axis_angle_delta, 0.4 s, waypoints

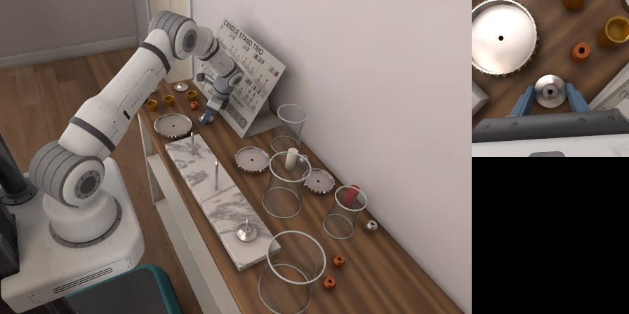R 544 396 17, -31 24 -92, 62 79 0, 56. Base. Camera 117 -595 865, 36 62 -70, 89 -45 6

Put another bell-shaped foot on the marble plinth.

position: -0.6 -2.7 4.8; gripper: 5.2
base: 0.0 0.0 0.0
